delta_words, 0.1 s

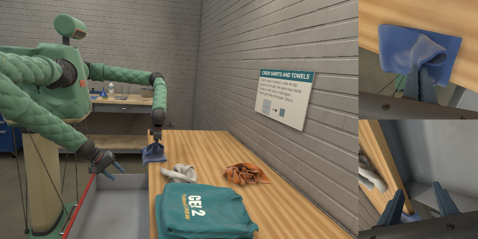R -272 541 966, 63 73 27, -74 67 -11, 50. L -111 483 1268, -5 93 36, 13 36 -92, 4. Base. Camera 1387, 2 24 97, 100 -7 0

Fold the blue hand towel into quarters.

R right 0 L left 2 up 16 away 15 tipnear 9 tipright 1 close 3 B500500500
